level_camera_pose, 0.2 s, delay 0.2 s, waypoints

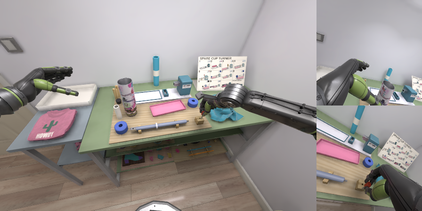R 234 428 414, -5 100 1, 9 -1 100, 8, tips 16 37 123, 24 59 125, 6 60 125, -10 42 56, -22 41 51. L -315 217 370, 71 42 57, 46 35 -82, 96, tips 15 12 123, 21 -106 124, 4 -106 125, -13 -107 122, -28 -104 102. Base. Head 4 42. Camera 1300, 0 67 74, 100 0 0
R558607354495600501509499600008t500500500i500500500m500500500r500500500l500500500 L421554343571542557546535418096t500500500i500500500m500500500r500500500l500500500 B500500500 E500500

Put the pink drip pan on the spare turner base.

R559607354494600501510500600000t500512495i498494498m500492497r500499501
